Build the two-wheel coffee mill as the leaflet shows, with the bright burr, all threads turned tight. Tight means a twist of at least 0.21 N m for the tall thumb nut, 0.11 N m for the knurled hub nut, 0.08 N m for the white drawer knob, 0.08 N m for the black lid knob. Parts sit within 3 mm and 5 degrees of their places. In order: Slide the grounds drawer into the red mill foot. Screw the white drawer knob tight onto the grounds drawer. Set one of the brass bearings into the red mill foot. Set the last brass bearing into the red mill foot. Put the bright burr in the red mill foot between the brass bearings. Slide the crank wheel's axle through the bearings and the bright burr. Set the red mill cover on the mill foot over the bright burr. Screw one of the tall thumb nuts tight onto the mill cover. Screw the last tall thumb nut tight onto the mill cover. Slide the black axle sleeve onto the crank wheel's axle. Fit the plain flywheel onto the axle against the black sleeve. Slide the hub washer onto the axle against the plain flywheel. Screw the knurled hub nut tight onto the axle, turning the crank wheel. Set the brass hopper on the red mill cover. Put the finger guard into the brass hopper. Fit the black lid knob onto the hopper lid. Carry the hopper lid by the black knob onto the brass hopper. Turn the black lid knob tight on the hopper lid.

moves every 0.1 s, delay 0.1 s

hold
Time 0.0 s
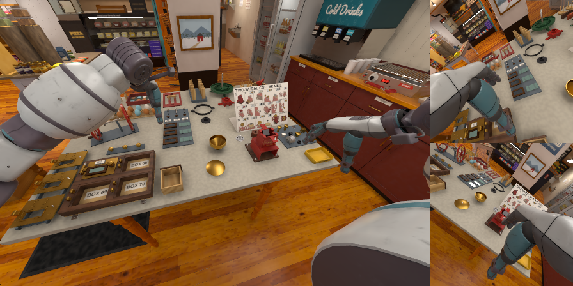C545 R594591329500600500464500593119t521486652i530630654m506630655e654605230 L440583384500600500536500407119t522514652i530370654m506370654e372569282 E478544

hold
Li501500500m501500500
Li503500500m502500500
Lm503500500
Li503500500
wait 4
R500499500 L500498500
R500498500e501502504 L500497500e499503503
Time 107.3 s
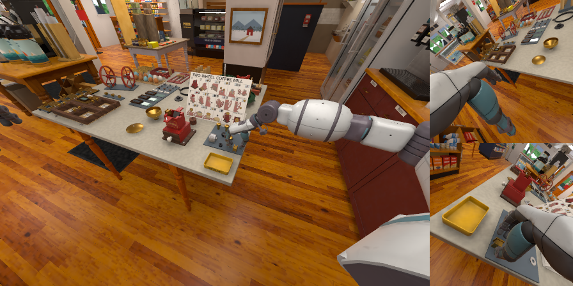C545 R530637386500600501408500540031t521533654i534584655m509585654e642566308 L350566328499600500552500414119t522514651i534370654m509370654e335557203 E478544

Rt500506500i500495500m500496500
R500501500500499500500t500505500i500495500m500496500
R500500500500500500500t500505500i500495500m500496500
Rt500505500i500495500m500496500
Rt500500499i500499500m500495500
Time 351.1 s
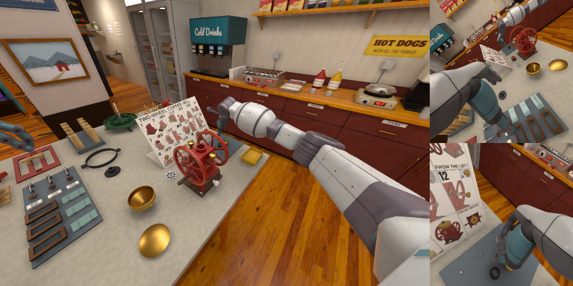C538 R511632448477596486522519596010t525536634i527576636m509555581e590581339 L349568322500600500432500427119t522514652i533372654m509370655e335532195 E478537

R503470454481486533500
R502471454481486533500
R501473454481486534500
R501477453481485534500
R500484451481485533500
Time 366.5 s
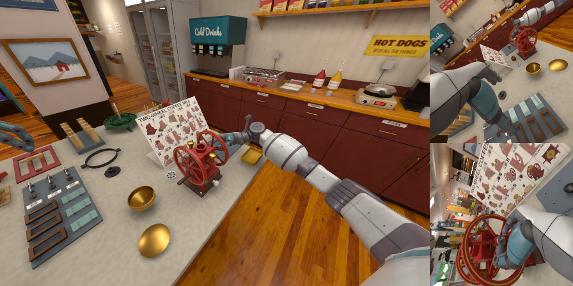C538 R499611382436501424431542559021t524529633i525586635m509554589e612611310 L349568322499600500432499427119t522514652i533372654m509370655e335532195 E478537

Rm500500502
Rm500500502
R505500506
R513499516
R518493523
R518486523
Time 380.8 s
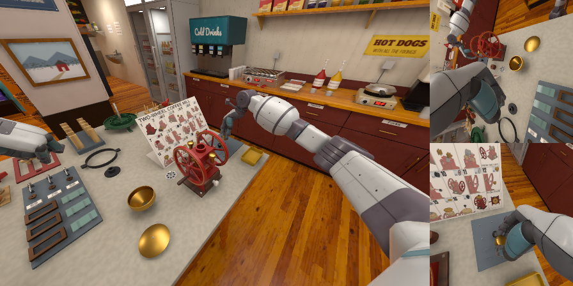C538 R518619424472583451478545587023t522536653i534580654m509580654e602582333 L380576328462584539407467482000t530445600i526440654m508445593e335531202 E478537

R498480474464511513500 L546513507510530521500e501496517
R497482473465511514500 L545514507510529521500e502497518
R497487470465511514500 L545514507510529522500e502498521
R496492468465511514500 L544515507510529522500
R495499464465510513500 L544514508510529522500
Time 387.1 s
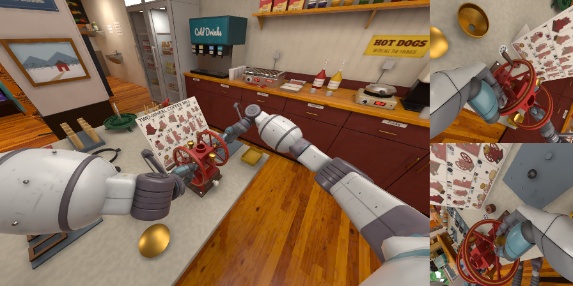C538 R505609389436502423468591528024t521535653i534579655m509580654e605599323 L484607343563521575550416481000t530445600i526443652m508445593e364535272 E478537

L471538523
L460516531
L458493532i499497501
L467469526
R499500499 L481453517i500499500
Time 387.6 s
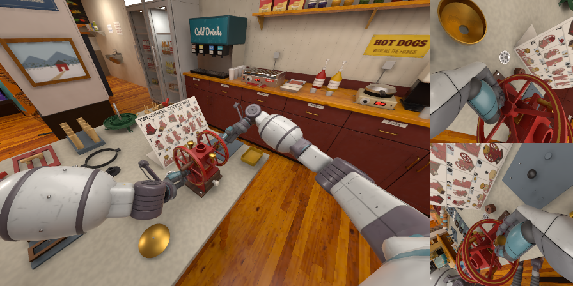C538 R505609388436502423468591528024t521535653i534579655m509580654e606599323 L469619356563520575550415481000t530446600i526440654m508445593e358538265 E478537

L500448501
L516452487i500501500
L532468475
L540486469
L540512469
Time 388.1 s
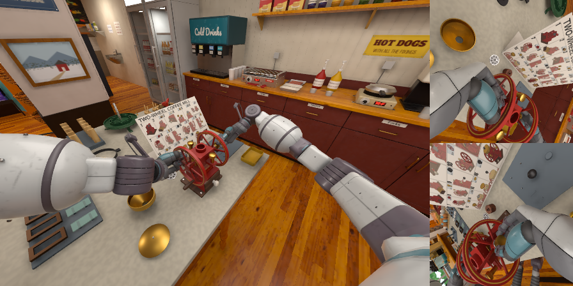C538 R505609389436502423468591528024t521535653i534579655m509580654e606599323 L474599352563521575550416481000t530445600i526439654m508445593e361524266 E478537

R499499499 L533532474
L517548486i500502499
L501554498
L481547514i500501500
L468534525i500499501
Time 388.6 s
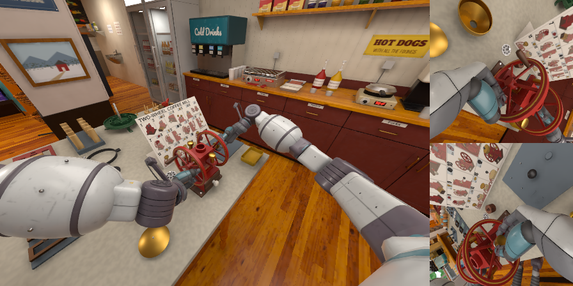C538 R504609388436502423468591528024t521535653i534579655m509580654e606599323 L484614344563521575550416481000t530445600i527444652m508445593e365538274 E478537

L459510532
L459489531i500498501
L469465524
L484451514
L503448498e502453494
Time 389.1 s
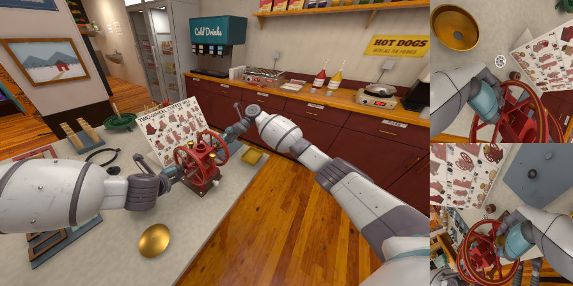C538 R505609388436502423468591528024t521535653i534579655m509580654e606599323 L467614358563520575550415481000t530445600i526440654m508445593e358531264 E478537

L519454485
L530469476i500501500
L533485474
L527499478
Rt506512498 L520505484i500503499
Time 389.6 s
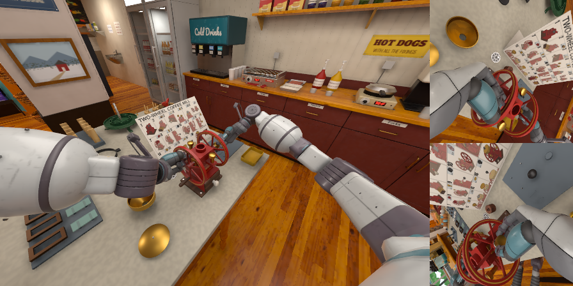C538 R504609388436502423468590528024t519535653i534579655m509581654e606599323 L475598351563521575550416482000t530445600i526438654m508445593e362520266 E478537

R500500498 L511504491i500503499
Rt510513497 Li500503499
L503501497i500503499
hold
hold
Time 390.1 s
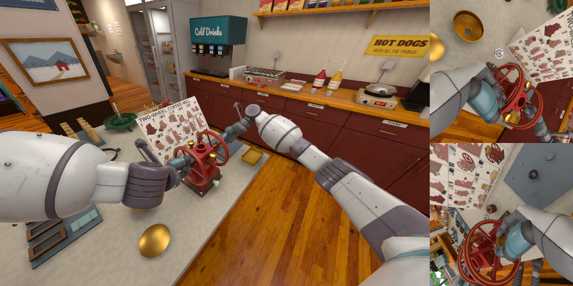C538 R504609389436502423468590529024t521535653i534576654m509582655e606599323 L480599347563521575550416481000t530445600i526440654m508445593e365522269 E478537

hold
hold
hold
R501499499500500500500
hold
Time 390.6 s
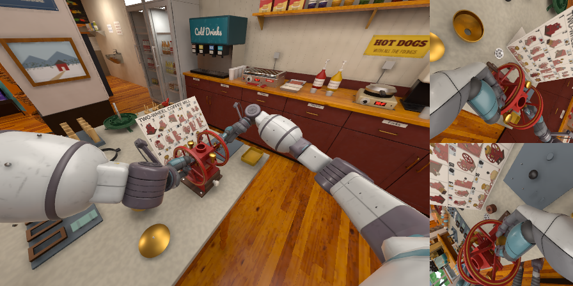C538 R504609388436502423468590529024t521535653i534576654m509582655e606599323 L480599347563521575550416481000t530446600i526440654m508445593e365522269 E478537

Ri498497499m500491497
hold
R501500499
R501499499500500500500
hold
hold
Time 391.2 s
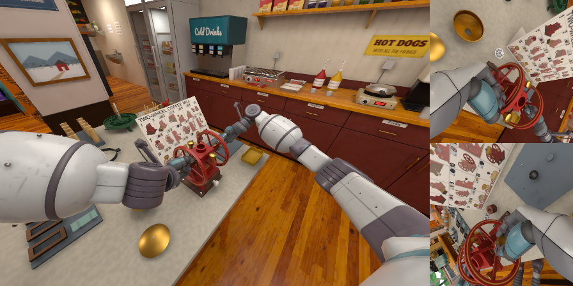C538 R504608389436502423467590530024t521535653i533577654m509583655e606599323 L480599347563521575550416481000t530446600i526440654m508445593e364522269 E478537

hold
R501501498499500499500t503508498i499497499m499494498 L497499492i500503499
R501502498t501502500i500499500m500498500 L491497485
R501502497498500498500t500499500i500501500m500501500 L482492475
L476488469
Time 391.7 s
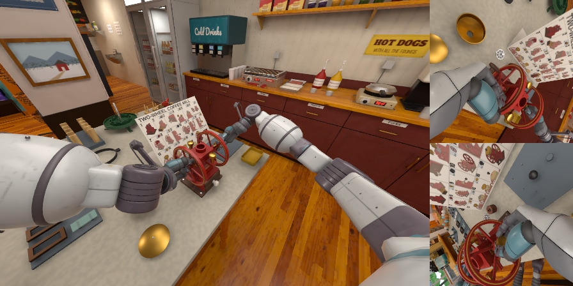C538 R504609388436502423467590529026t521534653i534578654m509583655e606599323 L478598343563521575550416481000t530446600i526441653m508445593e362522267 E478537

Ri500501500m500502500 L473480467i500501500
R500500499501500500500t499500500m500502500 L476477471i500499500
Rt500497500i500503500m500504500 L485482483500501500500
R501500500500500500500t499492500i499510500m500507500 L494493494
Ri499511500m500505500 Li500499500
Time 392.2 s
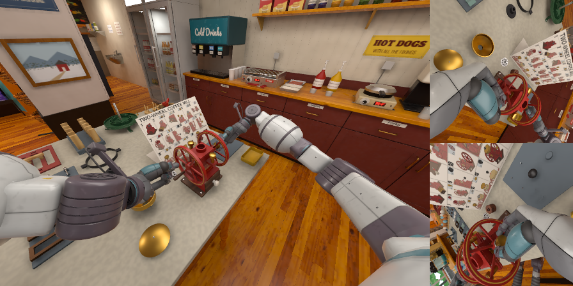C538 R504609388436502423468590529032t522532653i534582655m509586655e606599323 L467590331563521574550415481000t530446600i526441653m508445593e352516249 E478537

Rt500496500m500502500
Ri500502500 L500500501
Rt501501500i501499500
hold
hold
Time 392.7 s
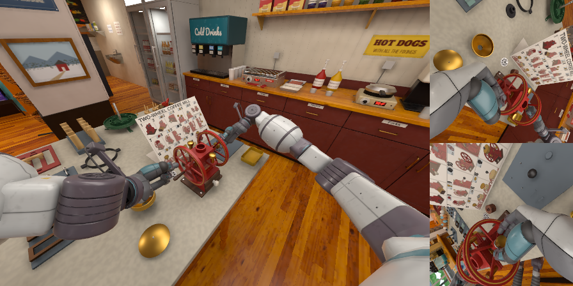C538 R504609388436502423468591528043t521527653i534590655m509590655e606599323 L467590331564521574550415481000t530446600i526441654m508445593e351516248 E478537

Ri500499500 Li500498501
Lt499499508i499488503m500500504
Lt497508533i498473505m499497524
Lt494536551i501447503m499472550
Lt493559543i504441498m500434554
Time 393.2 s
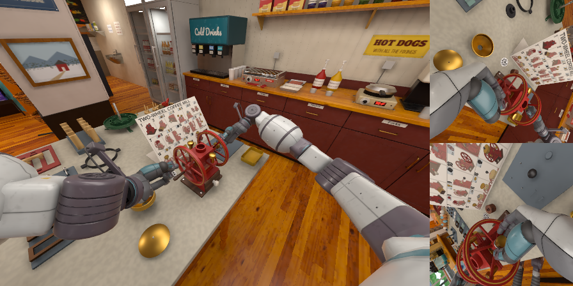C538 R504609388436502423468591528042t522527653i534589655m509590655e606599323 L467590331564521574550415481004t527453632i525417659m507442619e351516248 E478537

Lt495559520i507459497m502436535
Lt498535503i507477495m502452511
Lt499515498i505488497m501479500
Lt499506499
Lm500496500
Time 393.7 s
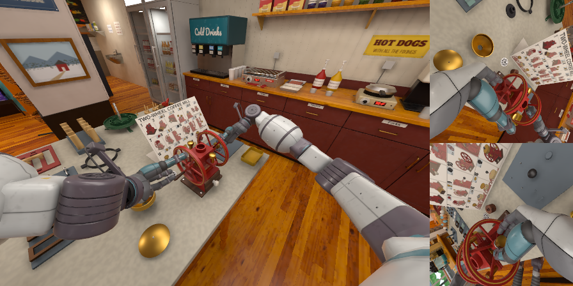C538 R504609388436502423468591528042t522527653i534589655m509590655e606599323 L467590331564521574550415481119t522512652i533373655m509371654e351516248 E478537

hold
R501500501 L498500500500499499500
R504500505 L491500500499496497500
R509500511500499500500 L481501501499492494500
R515498518502498500500 L465501500498485488500
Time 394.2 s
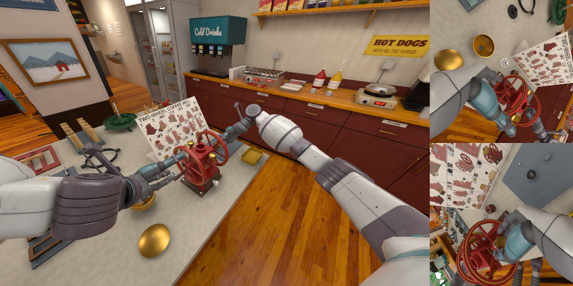C538 R506609390436502423468591528042t522527653i534589655m509590655e605598324 L464590331560519577548413484119t521514652i534371654m509370655e349518245 E478537

R519495523506495500500 L454502499497480484500
R520485520514489502500 L465502498497485488500
R517479513521484503500 L485501499
R511484506516487503500
R505494502507494501500
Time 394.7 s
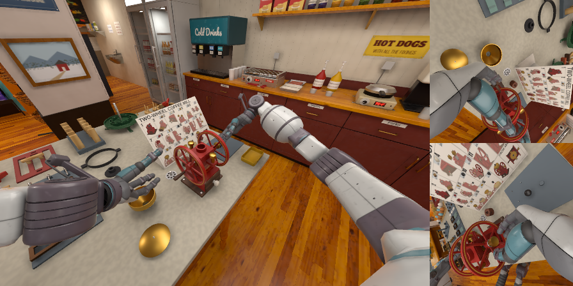C538 R516603398450518415460582541042t522527653i534589655m509590655e602591330 L450590332547514587536407495119t521514652i534371654m509370655e343524234 E478537

hold
R499499500
hold
hold
R502497501504498501500 L498501502499494494500
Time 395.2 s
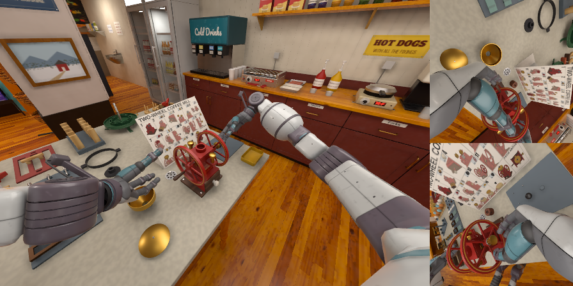C538 R516603397451519415459582541042t522527653i534589655m509590655e602591330 L451590332547514587536407495119t521514652i534371654m509370655e343524234 E478537

R505492502509494502500 L495503505497488488500
R509484503516488503500 L490506508494480480500
R511477503522483503500 L486508510493475474500
R514472503527480504500 L483510510492472471500e497520500
R515471502529478505500e508479505 L483511509492472470500e498520499
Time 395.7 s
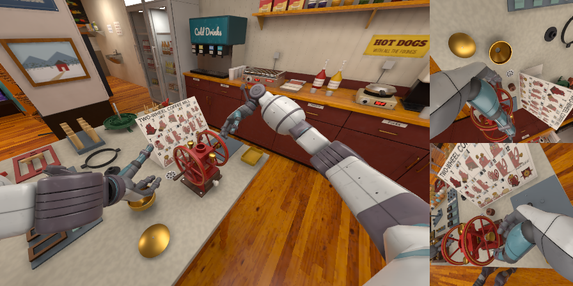C538 R521595398468542415446565553042t522527653i534589655m509590655e602585332 L444593336520512597500401512119t521514652i534371654m509370655e342532235 E478537

R517471502529477505500 L484512506492471470500e498520498
R517470502529477505500 L485513505492471471500
R517472501529478505500 L485515503492471471500
R517471500529478505500 L486515503492471471500
R517471500529478505500 L487515501491471471500
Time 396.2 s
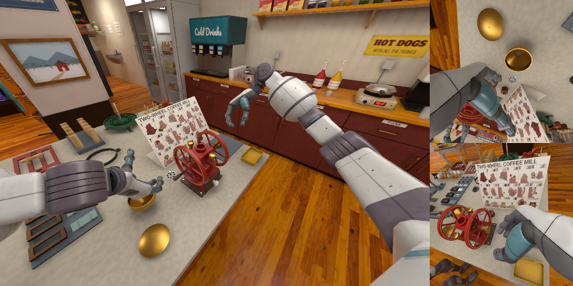C538 R530583400493579440421532552042t522527653i534589655m509590655e608577332 L435600339479527594445417512119t521514652i534371654m509370655e341542234 E478537

R518473499529478505500 L488515500491470472500
R519473499529478505500 L489515498491470472500e499516495
R519475499528478504500 L490516498492470472500e499514494
R517477499526480504500 L492515498492470472500e498515492
R514480499522483504500 L493514497491470473500
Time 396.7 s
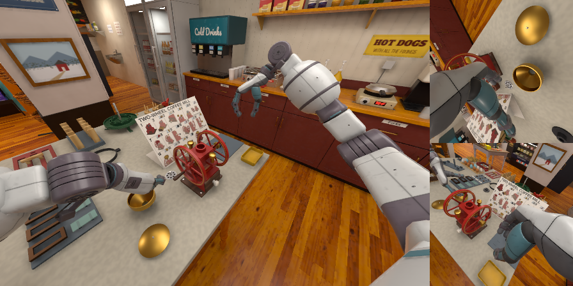C538 R540570401502599485404506528042t522527653i534589655m509590655e618573327 L429609337456557569413453484119t521514652i534371654m509370655e341550231 E478537

R511486499515488503500 L493514497490470473500
R507492499509492502500 L494513497491470473500
R503497500504496501500 L494512498491469473500
L495511498491469473500
L495510498490469474500e499510491
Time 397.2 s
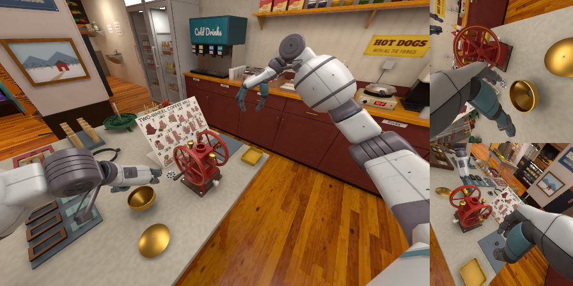C538 R543566402500600501401499516042t522527653i534589655m509590655e623573324 L426616334460584536417484447119t521514652i534371654m509370655e340557228 E478537

L495510498490469474500e499509490
L495507499490468474500e499509489
L495507499491469475500e499510488
L495505501492474480500
L496504501494481485500
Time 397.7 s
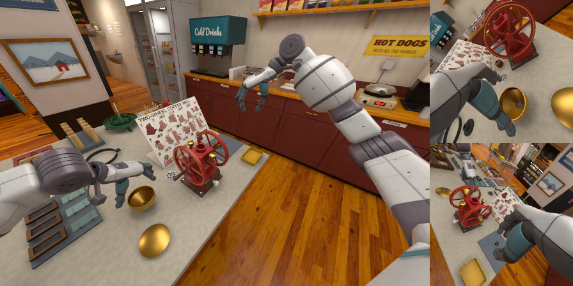C538 R543566402500600501401500516042t522527653i534589655m509590655e622573324 L425621332493600504457500410119t521514652i534371654m509370655e339563222 E478537

L498501501497490492500
hold
hold
hold
L501508500
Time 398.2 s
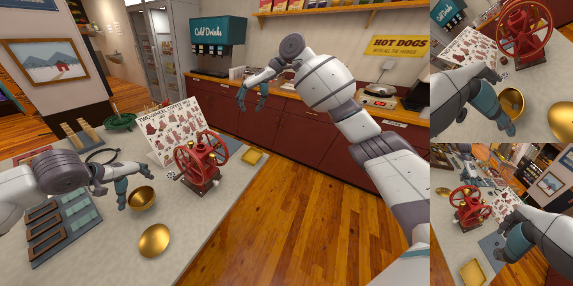C538 R543566402500600501401500516042t522527653i534589655m509590655e622573324 L425621333500600500465500406119t521514652i534371654m509370655e339564221 E478537

L502517500
L503526500
L502527500500500501500t500496502i500502501m500502500
L501523500t500493502i500505501m500505500
L501515500t500494501
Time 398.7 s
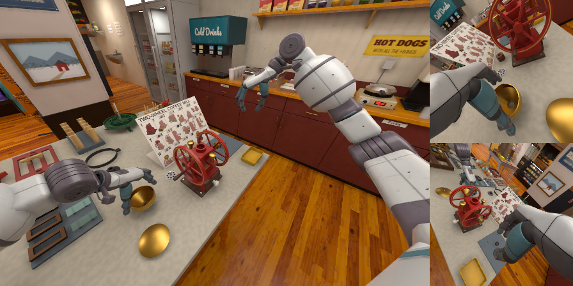C538 R543566402500600501401500516042t522527653i534589655m509590655e622573324 L426632332499600500465500406117t521510653i534374655m509372655e340569221 E478537

R500500500 L500507500t500494500i500504500m500505500
L500502500500501500500i500503500m500505500
L499500500500500500500t500496500i500503500m500505500
Lt500495500i500503500m500505500
L500500500t500494500i500503499m500505500
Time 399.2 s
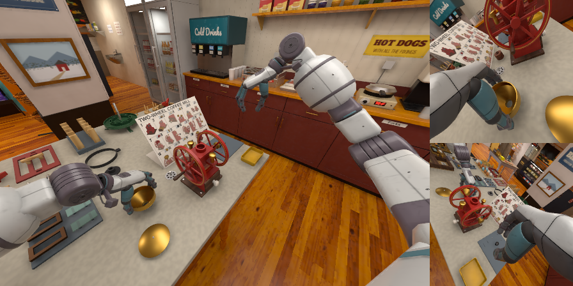C538 R543566402500600501401500516042t522527653i534589655m509590655e622573324 L426634333499600500465500406102t521502653i533380655m509379655e341570221 E478537

Lt500495500i500503499m500505500
Lt500501500i500504500m501500500
Lt500493501i500502501m500503500
Lt501480501i500507502m500508500
Lt501468500i499512502m500514500
Lt501467499i499514501m500515499
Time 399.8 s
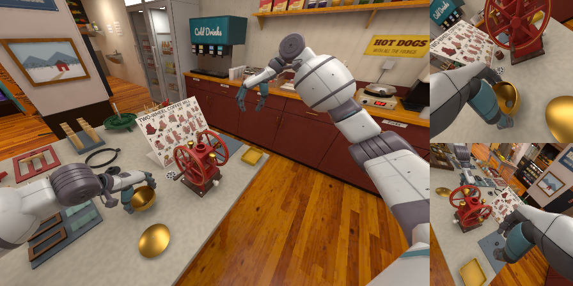C538 R543566402500600501401500516042t522527653i534589655m509590655e622573324 L426634333499600500465500406097t521499653i534383655m509382655e341570221 E478537

Li499515501m500516499
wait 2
L500491500
L501481500e498489502
L506465504500498500500e499485508
L513452507500496500500e501484516
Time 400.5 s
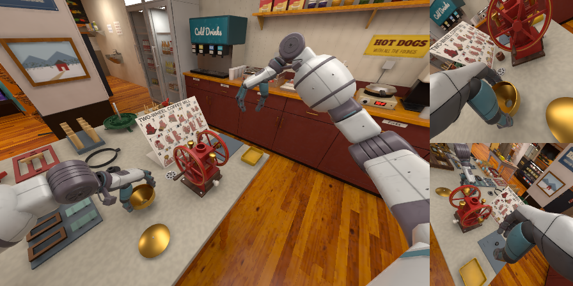C538 R543566402500600501401500516042t522527653i534589655m509590655e623573324 L426628333499600500466500406096t521498653i534383655m509382654e340567222 E478537

L520445510500494500500e504484525
L523445512500493500500e505483530
L524446513500492500500e508482535
L524446513500492500500e509480536
L524446513500492500500e511478537
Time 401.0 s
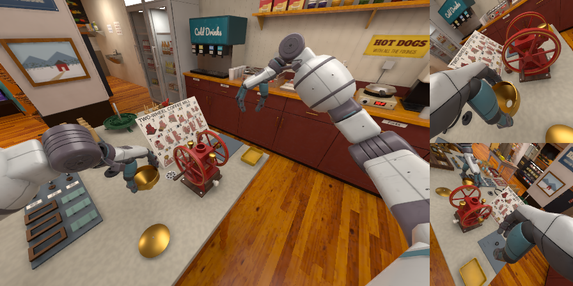C538 R543567402500600501401500516042t522527653i534589655m509590655e622573324 L436604338499600500477500403096t521498653i534383655m509382654e343561233 E478537

L524445513500492500500e513476537
L524445513500492500500e515474537
L524446513500493501500e516472537
L524449513500493501500e518473537
L525451514500492500500e521472537
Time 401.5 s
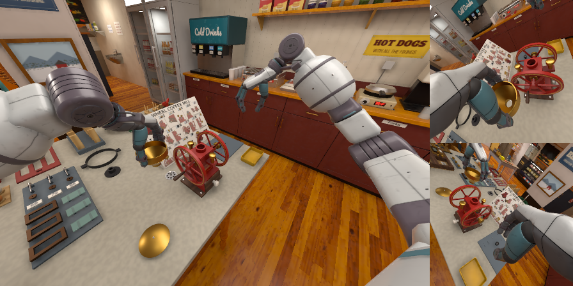C538 R543567402500600501401500516042t522527653i534589655m509590655e622572324 L447578344499600500490500401096t521498653i534383655m509382654e350549252 E478537

L529458516500492500500e525472538
L533467518500492500500e528476539
L538479520501492501500e532483541
L541490523501492501500e535487541
L544499525500493500500t502469499e539490541
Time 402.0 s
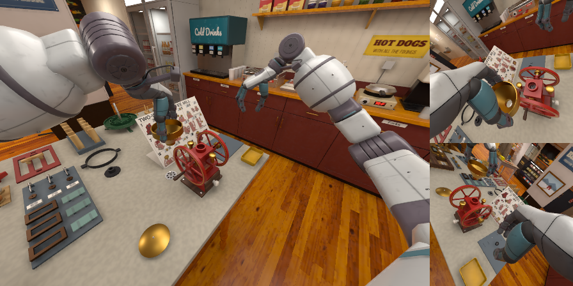C538 R543567402500600501401500516042t522527653i534589655m509590655e622573324 L466562354499600500506500400096t521498653i534383655m509382654e367536275 E478537

L544505525500493500500e539494538
L540510522500494500500e536500533
L533510518501495501500e532501527
L524510513501496500500e524503519
L517509509501497500500e516502512
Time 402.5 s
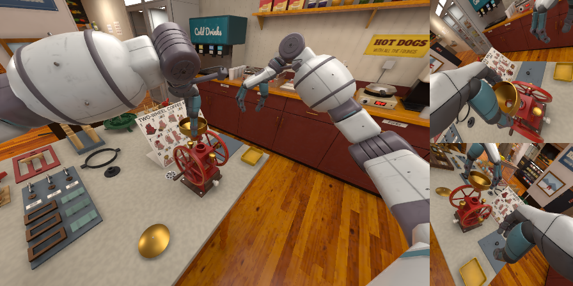C538 R543566402500600501401500516042t522527653i534589655m509590655e622572324 L484567364499600499516500401096t522498653i534383655m509382654e384535290 E478537

L508509505
L503509501
L500509499
L500508499
L500507500
